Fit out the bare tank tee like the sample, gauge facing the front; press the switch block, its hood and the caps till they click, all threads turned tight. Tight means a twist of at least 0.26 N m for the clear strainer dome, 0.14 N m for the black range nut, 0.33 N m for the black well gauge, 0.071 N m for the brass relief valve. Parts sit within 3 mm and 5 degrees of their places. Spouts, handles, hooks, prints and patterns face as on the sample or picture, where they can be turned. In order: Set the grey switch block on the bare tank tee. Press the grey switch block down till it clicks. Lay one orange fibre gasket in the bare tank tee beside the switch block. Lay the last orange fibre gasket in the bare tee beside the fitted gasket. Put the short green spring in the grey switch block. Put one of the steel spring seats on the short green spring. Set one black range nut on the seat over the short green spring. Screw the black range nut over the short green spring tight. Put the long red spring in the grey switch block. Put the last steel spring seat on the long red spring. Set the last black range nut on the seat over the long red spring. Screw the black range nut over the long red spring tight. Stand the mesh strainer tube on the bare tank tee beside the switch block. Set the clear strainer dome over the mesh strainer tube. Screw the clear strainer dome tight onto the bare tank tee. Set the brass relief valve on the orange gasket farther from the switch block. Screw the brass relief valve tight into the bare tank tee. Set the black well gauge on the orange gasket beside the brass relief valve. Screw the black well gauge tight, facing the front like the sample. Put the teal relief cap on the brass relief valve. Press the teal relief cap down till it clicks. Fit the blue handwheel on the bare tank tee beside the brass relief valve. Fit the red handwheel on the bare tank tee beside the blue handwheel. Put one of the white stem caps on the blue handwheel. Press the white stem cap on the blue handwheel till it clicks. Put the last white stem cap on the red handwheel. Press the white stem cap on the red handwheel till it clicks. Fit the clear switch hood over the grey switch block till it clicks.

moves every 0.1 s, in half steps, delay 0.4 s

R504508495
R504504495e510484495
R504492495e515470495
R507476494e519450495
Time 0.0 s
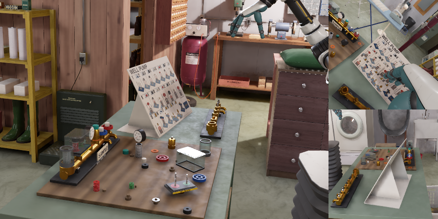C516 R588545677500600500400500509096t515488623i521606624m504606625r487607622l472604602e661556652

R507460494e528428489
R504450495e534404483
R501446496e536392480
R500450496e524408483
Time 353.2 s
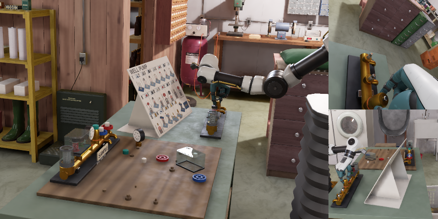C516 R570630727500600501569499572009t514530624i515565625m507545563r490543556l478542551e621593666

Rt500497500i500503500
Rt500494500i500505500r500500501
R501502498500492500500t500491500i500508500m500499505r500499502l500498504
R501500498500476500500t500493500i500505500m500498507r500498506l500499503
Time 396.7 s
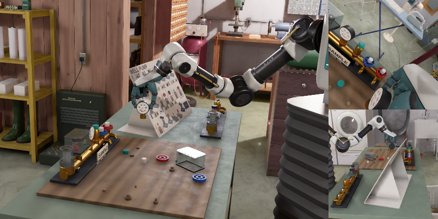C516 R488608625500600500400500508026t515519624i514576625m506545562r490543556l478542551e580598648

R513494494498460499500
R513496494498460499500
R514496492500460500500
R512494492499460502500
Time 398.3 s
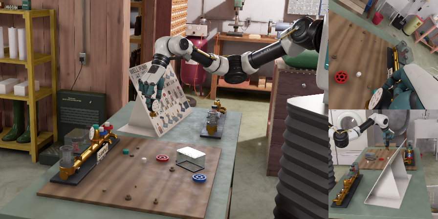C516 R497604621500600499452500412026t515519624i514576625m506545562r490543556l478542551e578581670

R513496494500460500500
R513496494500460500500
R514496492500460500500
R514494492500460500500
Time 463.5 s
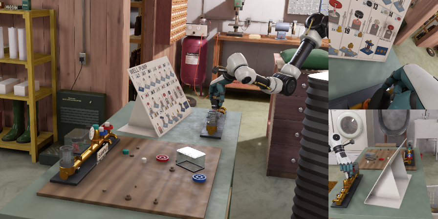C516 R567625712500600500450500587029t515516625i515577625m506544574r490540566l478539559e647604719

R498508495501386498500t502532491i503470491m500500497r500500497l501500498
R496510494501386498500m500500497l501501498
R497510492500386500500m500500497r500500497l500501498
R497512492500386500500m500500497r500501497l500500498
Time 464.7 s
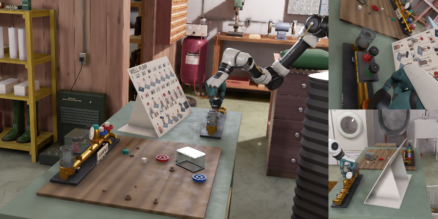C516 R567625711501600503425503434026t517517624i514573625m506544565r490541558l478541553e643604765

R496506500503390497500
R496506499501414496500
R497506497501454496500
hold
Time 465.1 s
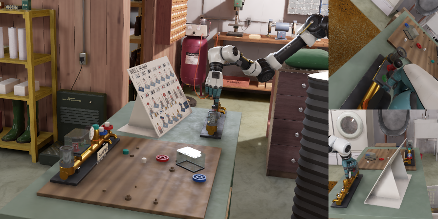C516 R567625711499600504496504400027t517517625i514573625m506545563r490542556l478542551e632595765

Rt497531491i505469490
hold
R500498494500500500500
hold
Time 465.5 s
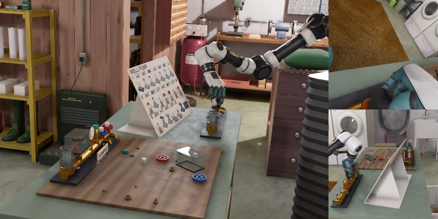C516 R567625712499600503551503414026t517518624i514574625m506545563r489543556l478542551e625590751

hold
hold
R496504494t499526493i504475493
R493506495504502500500t500510498i502490498
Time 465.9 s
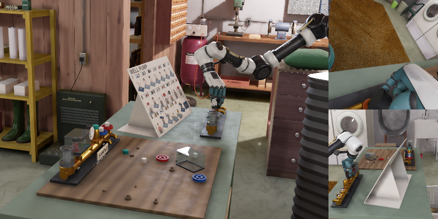C516 R567625712499600502552502414026t515518624i514574625m506545563r489543556l478542551e625590751

R493508495504508500500t500499500i500501500
R495508496504520500500t500497500i499502500
R495508496502554501500t500495500i499504500
R498508495502588501500t500493500i500507500m500499505r500498503l500499501
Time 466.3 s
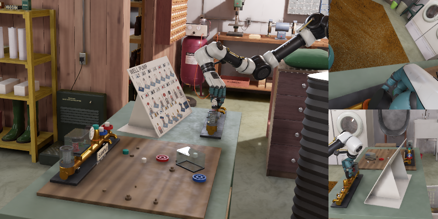C516 R567625712499600502552502415026t515518624i515574625m506545563r489543556l478542551e625591751

R500508494500602500500t500496500i500507500m500500506r500498506l501497503
R502510490500602500500t500499500m500500506r500499505l501497504
R501510487499600502500t500501500i500499500m500500506r500500503l501499505
R499510485499598502500m500499505r500500502l500500504
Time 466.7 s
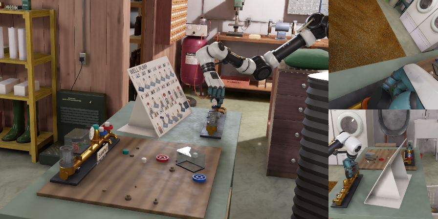C516 R566625712499600503536504407031t515515624i515578625m506545563r489543556l478542551e627592755

R497510486499602502500t500501500r500500502l500500503
R494510489499606504500m500500502r500500502
R495512492500608504500r500500502l501500502
R496510494501610503500r500500502
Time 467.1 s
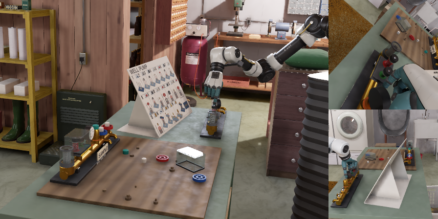C516 R567625712501600504466504406038t515511624i515584625m506544570r490541561l479539555e636598769

R495510496501612503500r500500502
R496510499502614501500
R496510499504612501500
R496508499504612501500
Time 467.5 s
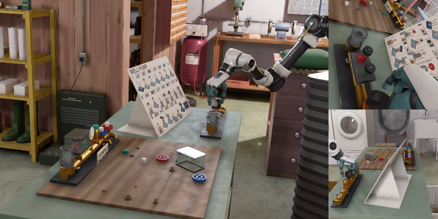C516 R567625711501600501412502452036t515512624i515582625m506544574r490541564l478539559e647608758

R496508499502612501500
R498508499502614501500
R499508497502586501500
R499506497502544501500
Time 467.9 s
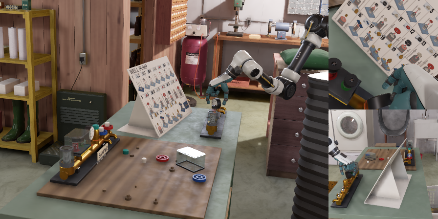C516 R567625711501600499404501527035t515512624i515582625m506544574r490541566l479539560e653612734

hold
hold
hold
hold
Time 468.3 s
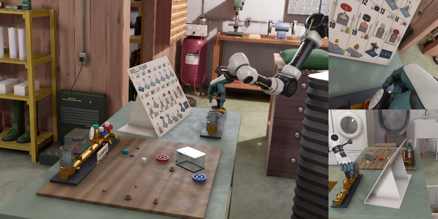C516 R567625712500600500441500581035t515512624i515582625m506544574r490541566l479539560e648605720

Rt500501500i500499500
R498508495t500505500i500495500
R498508495
R500508496t500504500i500495500
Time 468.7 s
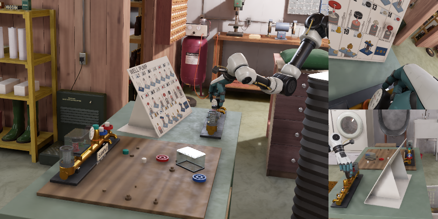C516 R567625712499600500450499587035t515512624i515582625m506544574r490541566l479539560e647604719

R500508496500498500500t500504500i500495500
Ri501500500
R498506495501492498500t500505499i501494499
R498508495501458498500t501517497i502482497m500500497r500500498l500500498
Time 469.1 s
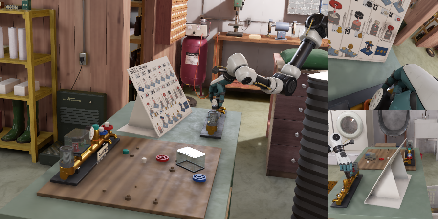C516 R567625712499600500450500587030t515516624i515578625m506544574r490541566l479539560e647604719

R497508497501418498500t502527493i504470492r500500497
R499508497501394498500t502530492i504469491m500500497l501500497
R498508495501388498500t502532491i504469491m500500497r500500497
R497510492501386498500m500500497r500500497l501501497
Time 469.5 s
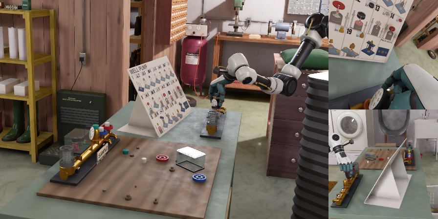C516 R567625712500600500445500584027t515518624i515577625m506544574r490541566l479539560e648605719

R497510492501386498500m500500497
R495510492501384498500m500500497r500501497l500500498
R495512490501384498500m500500497l500500498
R497512490501386498500
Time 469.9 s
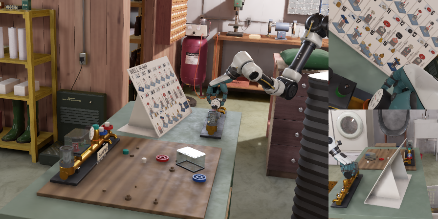C516 R567625712501600501404501527026t516518624i516574625m506544570r490541562l479539557e653611732

R497512490499386497500i502472491m500500497r500501497l500501498
R499512491500392496500
R498512493501396496500
R498510495501398496500m500501499r500501499l500501499
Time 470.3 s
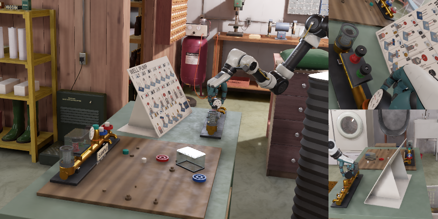C516 R567625712501600503413502450026t516517625i517573625m506544566r490541559l479540554e648609755

R497508497501398496500
R496506499501392496500
R496506499501390498500
R497506497501414498500
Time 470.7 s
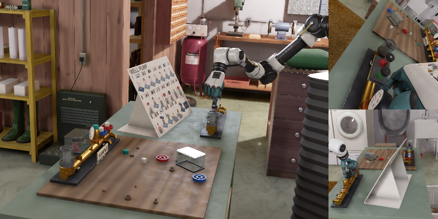C516 R567625711500600504462503408026t517517625i514573625m506544564r490542557l478541552e637599768

R497506497501454498500t498533490i505470491
hold
R497506497503496499500
hold
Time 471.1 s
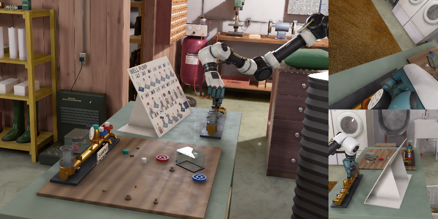C516 R567625712499600504532504405026t519518625i514574625m506545563r490543556l478542551e628593757

Rt497532490
R500498494500500500500
hold
hold
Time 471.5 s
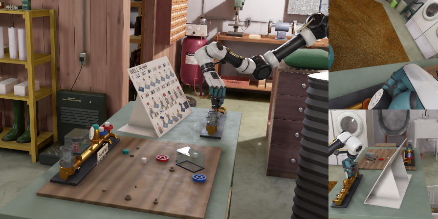C516 R567625712499600503551503414026t518518624i514574625m506545563r490543556l478542551e625591751

hold
R496504494504500501500t499526493i504475493
R496506494t499510498i501490498
R496506494504506501500t500499500i500501500
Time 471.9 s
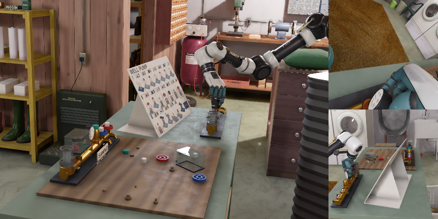C516 R567625712499600502551502414026t516518624i514574625m506545563r490543556l478542551e625591752

R495508496502520501500t500497500i499503500
R495508496502554501500t500496500i499505500
R496508494502586501500t500493500i500507500m500499505r500499504l500500502
R499508491499600502500t500496500i501506500m500500506l501498505
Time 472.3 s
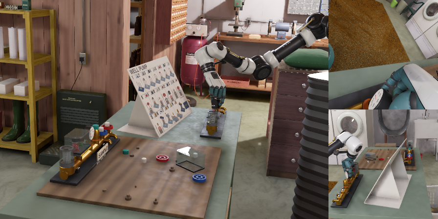C516 R567625712499600503551503414027t516517624i515575625m506545563r490543556l478542551e625591751

R500510489499600502500t499499500i501504500m500500506r500497504l500499503
R501510487499596502500i500499500m500500506r500499505l501498504
R499510485499598502500i500497500m500499505r500499505l501498503
R497510486499602502500l501499504
